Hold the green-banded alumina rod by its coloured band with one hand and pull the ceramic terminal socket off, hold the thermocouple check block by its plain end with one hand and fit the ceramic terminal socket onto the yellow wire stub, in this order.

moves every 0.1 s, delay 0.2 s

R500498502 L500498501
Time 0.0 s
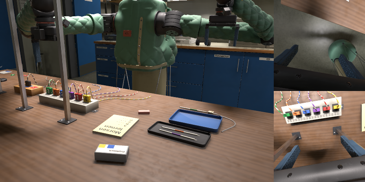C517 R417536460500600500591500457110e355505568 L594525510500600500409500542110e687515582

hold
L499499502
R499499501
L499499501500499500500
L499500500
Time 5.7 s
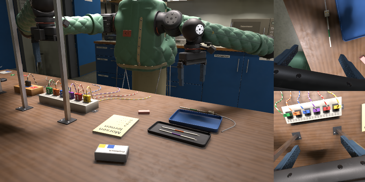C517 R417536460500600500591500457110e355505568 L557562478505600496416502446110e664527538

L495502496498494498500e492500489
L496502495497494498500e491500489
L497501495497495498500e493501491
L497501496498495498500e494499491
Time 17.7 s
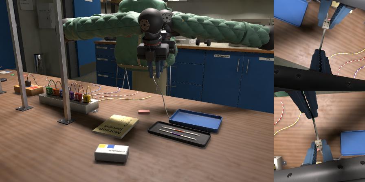C517 R517551467511596525594498467016e415507536 L523550485491596475406499533003e650514520

R495497489
R496498491
R497498494
hold
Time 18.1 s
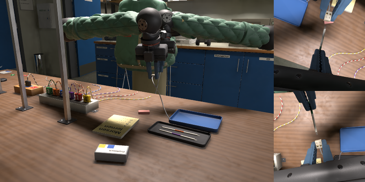C517 R515551462511596525594498467016e417506536 L523551485491597476406499533003e651514520

hold
hold
R499496501500502500500 L501500500499498499500
R499493500500504499500 L504502499500496499500
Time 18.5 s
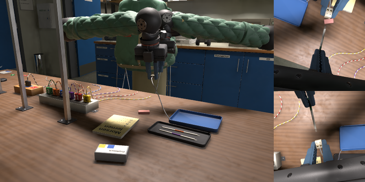C517 R515551461511596524594498467016e417506536 L523550485491597476406499533003e650514520

R498487498500509499500 L508504497500492500500
R497483497500512500500 L511506494500488500500
R496479497500516500500 L514509492500484500500
R495478496500518500500 L516510492500482500500
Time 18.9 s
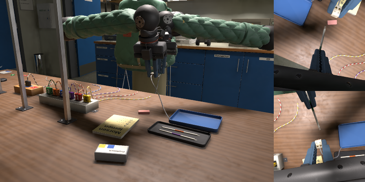C517 R514547460514596523590497456016e416504536 L526553484494597475403500523003e652515521

R493480496500519499500 L518511492500481500500
R493484497500518499500 L517511492500481500500
R490489496500519500500 L517511491500481500500
R488493496500519500500 L517510490500481500500
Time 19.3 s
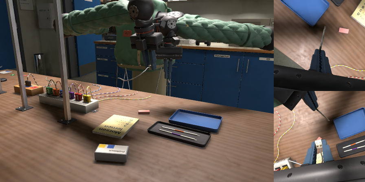C517 R512539458520596519575497434016e411501537 L534558480501597475400500496003e654515524

R487496497500519500500 L517511491500481500500e504499504
R487497497500519500500 L517511492500481499500
R487497497500518499500 L517510492500482499500
R487498497500518499500 L517511492501482500500
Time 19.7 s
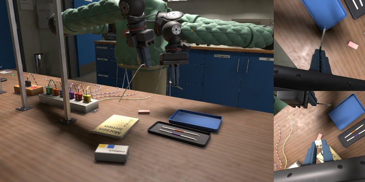C517 R507538456524596513554497416016e405500539 L541563475508597476405500468003e657515526

R486498497500519500500 L517511492500482500500
R486497497500519500500 L517511492500481500500
R486497497500518500500 L517512492500481500500
R486497497500518500500 L517513492500482500500
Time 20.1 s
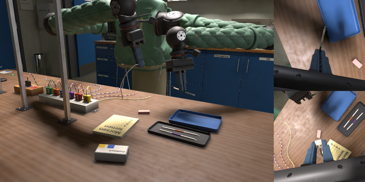C517 R501538454527596506529497404016e398500541 L548569471514597480417500444003e658515528

R488497497500517500500 L514516492500483500500
R488497497500516500500 L513520492500484500500
R492498498499511500500 L510522494500487500500
R494498499499507500500 L508521496500490500500
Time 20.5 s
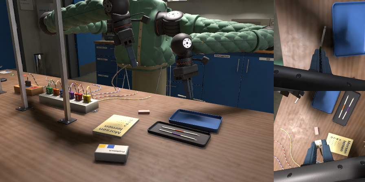C517 R496537452528596499505498400016e393499543 L555576468519597484434501425003e659516529

R497498501500504500500 L504516498500494500500
L502511499500497500500
L500506500
L499503501
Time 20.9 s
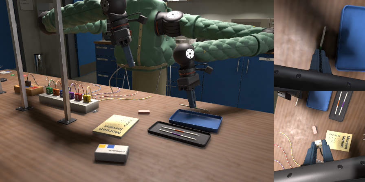C517 R495537451528596497497497400016e392499544 L557584466520597487442501419003e659518529

hold
hold
hold
hold
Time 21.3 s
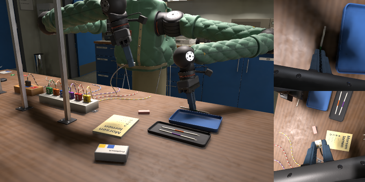C517 R495537452528596497497497400016e392499544 L557586466520597487442501419003e659519529

hold
hold
hold
hold
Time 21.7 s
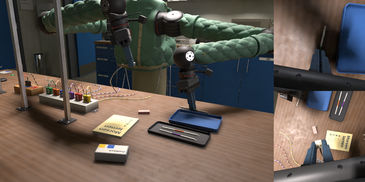C517 R495537452528596497498497400016e392499544 L557586466520597487442501419003e659519529

hold
hold
hold
hold
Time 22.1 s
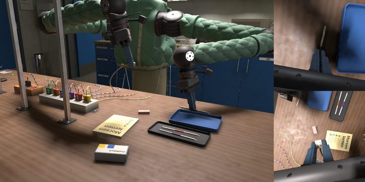C517 R495537452528596497498497400016e392499544 L557586466520597487442501419003e659519529

L500498501500499500540
R499499500500502500500 L500498501500499500540
R499499499500504500500 L500498501500500500540
R498499498500508499500 L499496502500500500540
